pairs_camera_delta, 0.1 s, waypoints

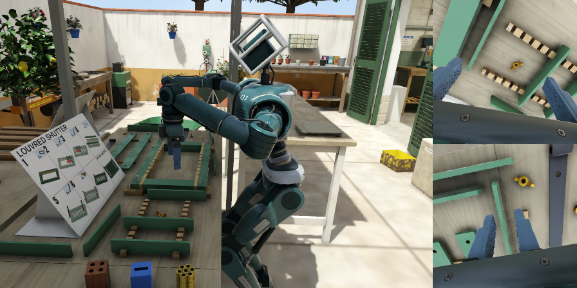R -284 -155 1797, -3 94 34, 100 2 3, 26. L -138 46 996, -2 94 34, 29 33 -90, 110. Base. Camera 569, 3 -94 -34

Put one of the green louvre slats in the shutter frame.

R: position x=+1 y=-1 z=+0 rotation rx=-0.1 ry=+0.4 rz=+0.0 | L: position x=+1 y=-1 z=+0 rotation rx=+0.0 ry=-0.1 rz=+0.2 | base forward=+27 left=-1 turn_left=-2.4
